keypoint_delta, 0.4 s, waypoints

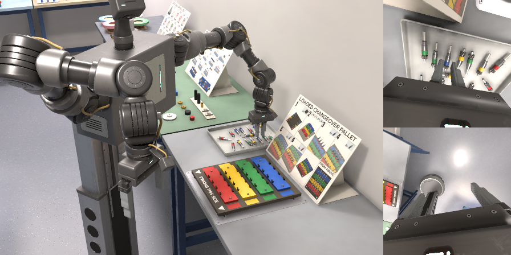R -116 645 821, 0 100 0, -52 0 -85, 110. L 309 1065 1829, -1 100 0, -95 -1 -31, 19. Base. Camera 1107, -1 49 87, 100 1 0

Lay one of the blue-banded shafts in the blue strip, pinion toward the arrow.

R500500499 L499507499501500500501499501 B500500500
